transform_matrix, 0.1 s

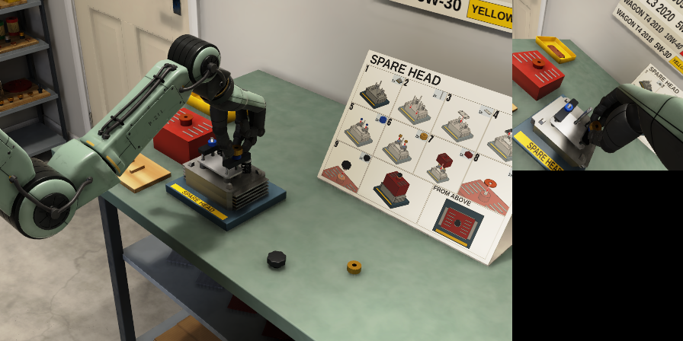R 709 -55 140, 0 1 -100, 100 -4 0, 16, tips 20 41 148, 31 75 149, 8 77 150, -13 49 76. Base. Camera -168 -759 785, 68 51 -53, 59 -80 0
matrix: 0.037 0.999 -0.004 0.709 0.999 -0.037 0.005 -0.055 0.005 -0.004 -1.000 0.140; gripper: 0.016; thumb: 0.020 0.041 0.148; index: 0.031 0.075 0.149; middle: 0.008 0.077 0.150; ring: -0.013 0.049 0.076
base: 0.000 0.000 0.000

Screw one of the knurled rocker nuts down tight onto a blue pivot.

matrix: 0.336 0.942 0.000 0.710 0.942 -0.336 -0.002 -0.054 -0.002 0.000 -1.000 0.141; gripper: 0.001; thumb: 0.022 0.062 0.140; index: 0.029 0.065 0.146; middle: 0.007 0.063 0.145; ring: -0.013 0.049 0.073
